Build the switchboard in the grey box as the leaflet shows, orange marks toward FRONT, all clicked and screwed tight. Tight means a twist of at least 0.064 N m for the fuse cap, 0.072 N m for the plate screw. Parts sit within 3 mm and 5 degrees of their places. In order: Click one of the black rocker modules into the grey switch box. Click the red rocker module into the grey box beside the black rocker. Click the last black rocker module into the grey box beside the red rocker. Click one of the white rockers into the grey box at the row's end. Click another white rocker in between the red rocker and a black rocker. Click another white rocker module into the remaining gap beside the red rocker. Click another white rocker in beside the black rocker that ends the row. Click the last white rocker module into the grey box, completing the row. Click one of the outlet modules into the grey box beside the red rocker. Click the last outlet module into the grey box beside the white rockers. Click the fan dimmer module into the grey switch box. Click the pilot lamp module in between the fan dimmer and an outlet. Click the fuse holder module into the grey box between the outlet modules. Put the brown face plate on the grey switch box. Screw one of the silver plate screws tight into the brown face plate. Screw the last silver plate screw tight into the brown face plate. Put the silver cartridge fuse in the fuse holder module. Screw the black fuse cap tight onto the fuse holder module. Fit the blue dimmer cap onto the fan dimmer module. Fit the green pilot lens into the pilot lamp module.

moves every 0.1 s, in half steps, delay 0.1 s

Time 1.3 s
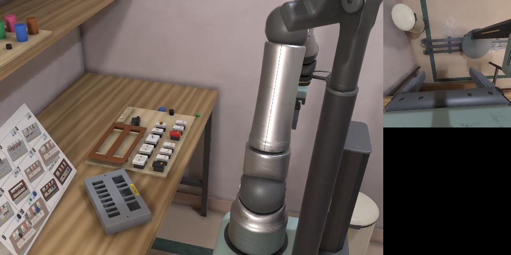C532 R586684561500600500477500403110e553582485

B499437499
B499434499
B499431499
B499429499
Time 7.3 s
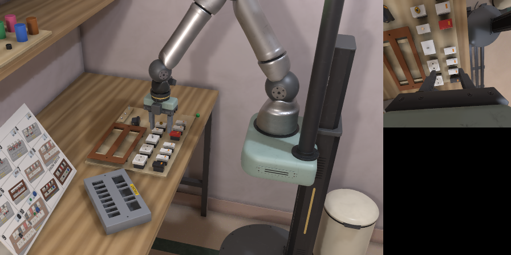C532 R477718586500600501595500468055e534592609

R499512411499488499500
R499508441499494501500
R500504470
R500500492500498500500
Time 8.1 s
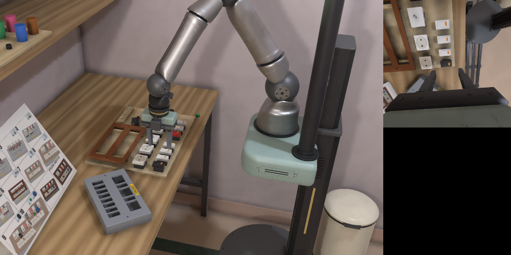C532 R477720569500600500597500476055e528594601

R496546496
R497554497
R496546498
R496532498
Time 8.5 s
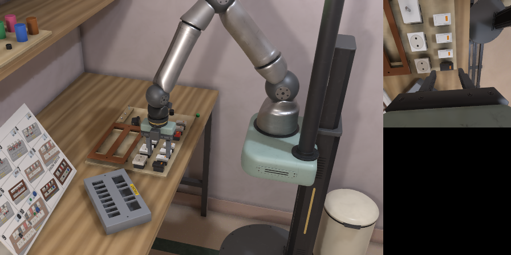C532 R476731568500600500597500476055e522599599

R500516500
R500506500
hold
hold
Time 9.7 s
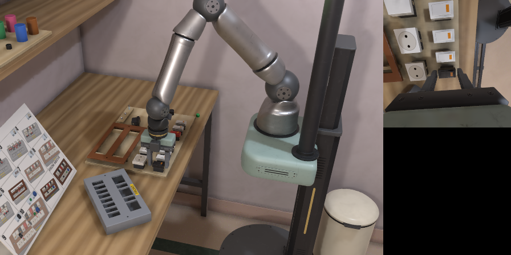C532 R476741568500600500597500476041e515605596

R500500500500500500490
R500498500500500500490
R500488500500500500490
R497476497500498500500
R485460490500488500500
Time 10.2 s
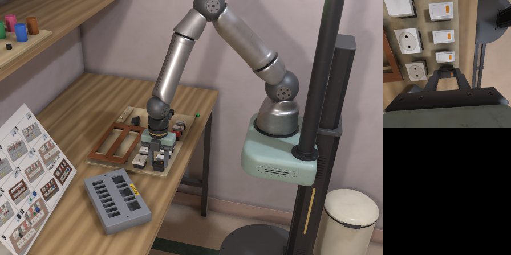C532 R476740568500600500597500476041e515605597

R467448479500474500500
R442456461501466499500
R420472443500464500500
R411488436500464500500
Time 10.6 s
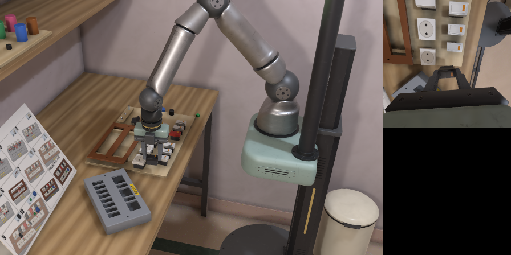C532 R468730563500600500600500493041e516604599

R408494436500464500500
R406500434499466501500
R409502434499470501500
R413506439500472503500
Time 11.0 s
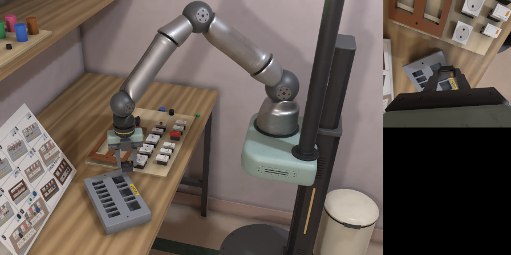C532 R451728551501600500598499517041e505616595

R420510443500472503500
R444516460500474500500
R465520477500478500500
R483514491500488503500
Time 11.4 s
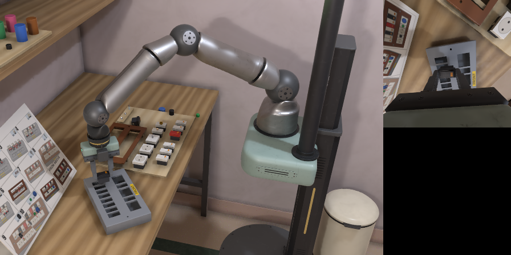C532 R432730537501600500591499541041e496632587

R496504496
hold
hold
R499504501499500499500
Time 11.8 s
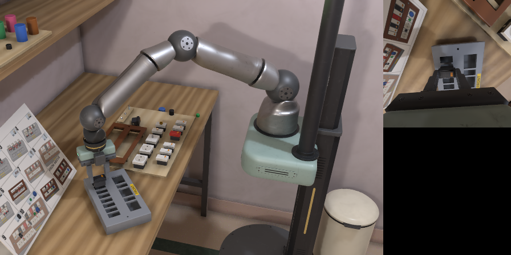C532 R430732536500600500589500546041e495635585

R499510501
R499512501499500499500
R500512500
R500516500
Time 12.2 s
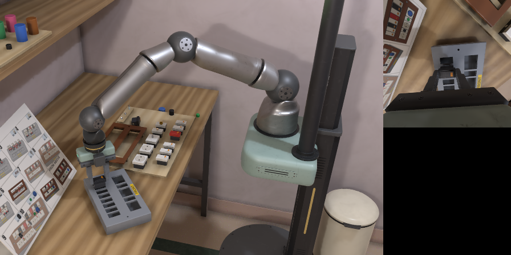C532 R429733536501600499589500546041e494636586

R500520500
R500526500
R500536500
R500546500
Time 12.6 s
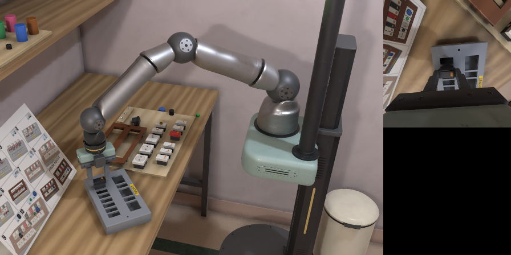C532 R429734536500600499589501546041e494637586

R500538500
R500526500
hold
hold
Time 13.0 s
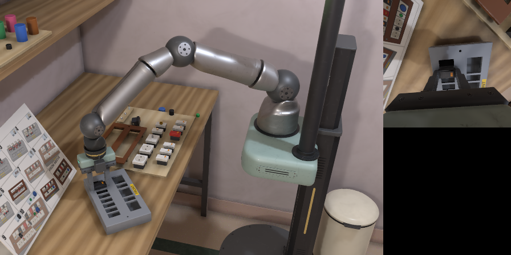C532 R429739536501600499589500546041e493640585

R500512500
R500504500500500500510
R500502500500500500509
hold
hold
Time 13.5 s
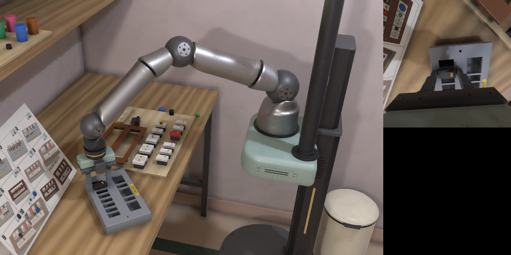C532 R429739536501600500589499546051e493639585

R499496501
R499482501
R503466503
R518462522500508500500
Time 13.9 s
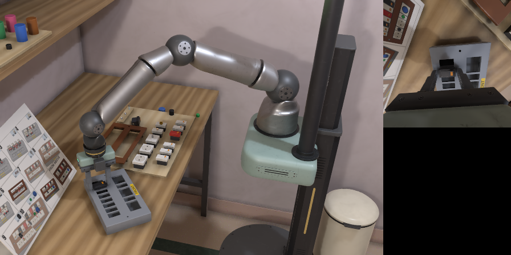C532 R429737536501600499589500546050e493639585

R534466548500516500500
R551476576500518500500e530432562
R564486590500518500505
R568494597500520500500
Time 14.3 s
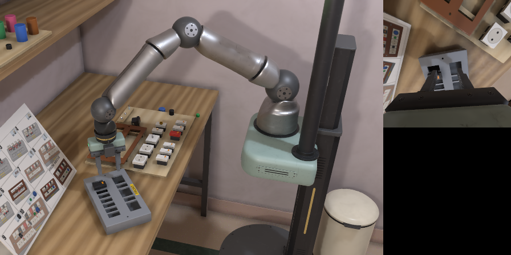C532 R438730548500600499593500536050e498626593

R569500595500522500500
R567500596500524497500
R568500597500526497500
R568500597500526500500
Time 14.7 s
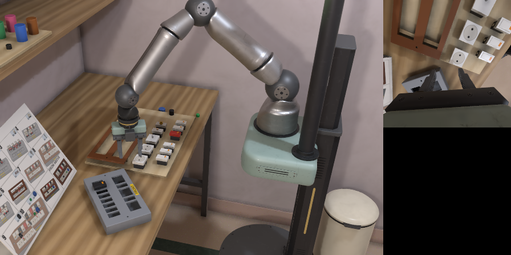C532 R451730567500600499598500521055e508613606

R570500596500526500500
R568500597501526499500
R567500596501526499500
R567500596501524499500
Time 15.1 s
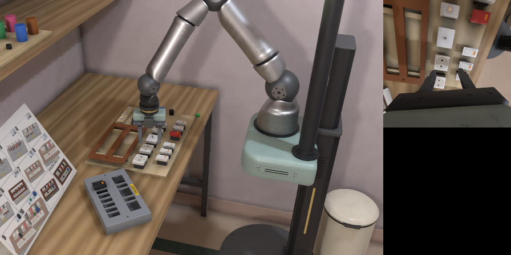C532 R469730591500600500600500498055e520603614

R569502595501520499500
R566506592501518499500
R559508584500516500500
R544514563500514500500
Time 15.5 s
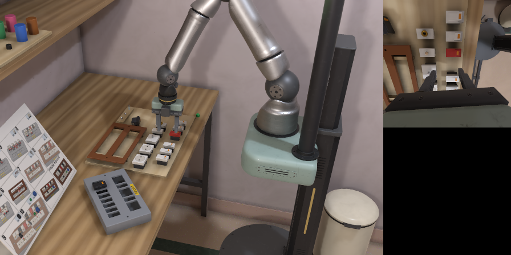C532 R483731612500600500599500483055e530597621

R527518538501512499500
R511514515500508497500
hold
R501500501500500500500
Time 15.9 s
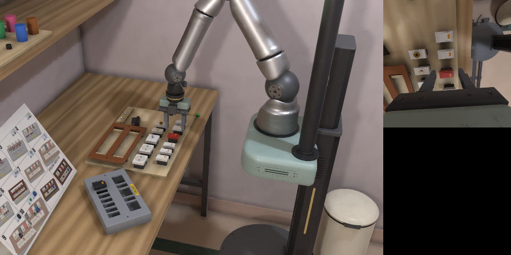C532 R488734619500600500597499475055e533596625

R500500500
R499500499
R492500486
R488500473500502500500
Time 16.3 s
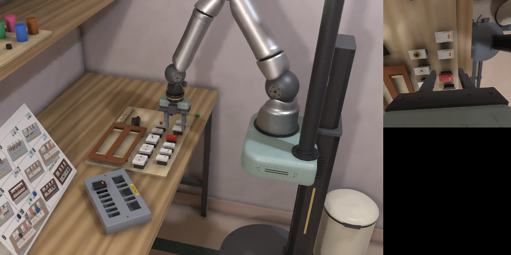C532 R488734618500600500597500475055e533597625

R487500468500504500500
R487500471
R492500483
hold
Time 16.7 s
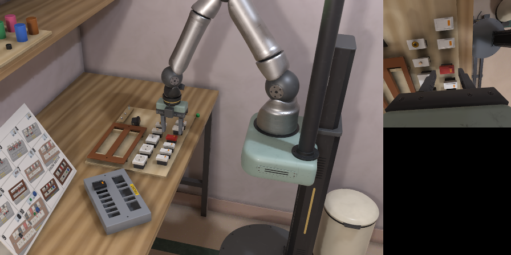C532 R485734612500600500596500474055e530597622

R500500500
hold
R500502500
R500514500
R499526499
R497532500
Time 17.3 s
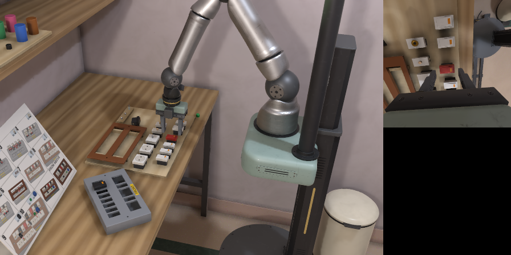C532 R485735612500600500596500474055e529598622

R499528501
R501516501501500501500
R500506500501500501460
R501500499500500500460
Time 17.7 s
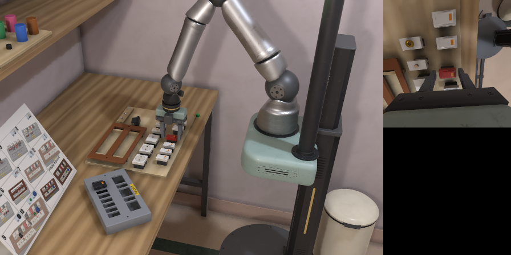C532 R485741612500600500596500474055e524601621

R500500500500500500460
R500500500500500500490
R500498500500500500490
R500488500500500500490
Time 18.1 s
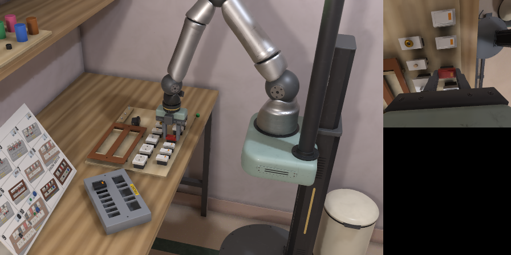C532 R485741612500600500596500474041e524601621

R499474499
R489456483500492500500
R477446464500484500500
R461454435500480500500
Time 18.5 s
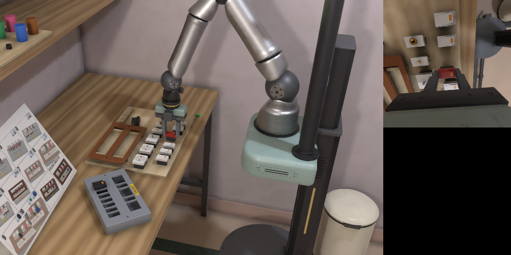C532 R484735610500600500597500476041e528598621

R450472410499478499500
R442488399499478499500
R440496397500478500500
R439498396499476501500
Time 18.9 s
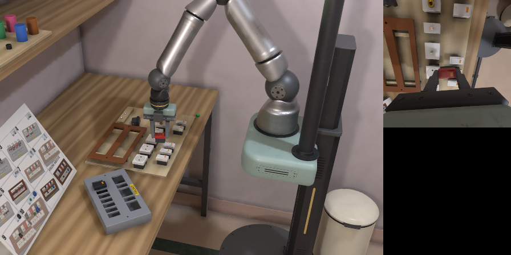C532 R474728593500600500600499492041e525598615

R440500394499474501500
R440502397500474500500
R439500396501474501500
R440500397500474503500
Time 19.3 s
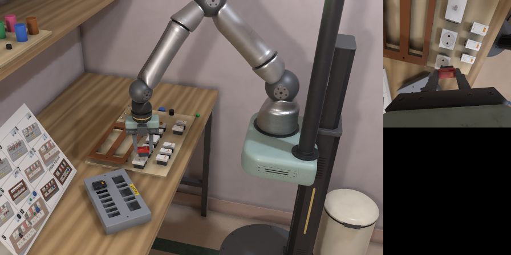C532 R461728569501600500599499511041e514606606

R440500397499474501500
R440500397500476500500
R442502396500480500500
R443506400499482501500
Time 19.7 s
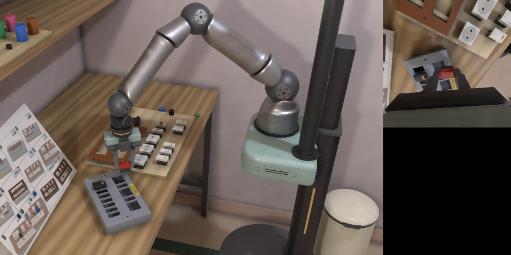C532 R447728547501600500595499531041e504618594

R447510410500484503500
R461516435500486503500
R476520459499488501500
R488512484500492500500
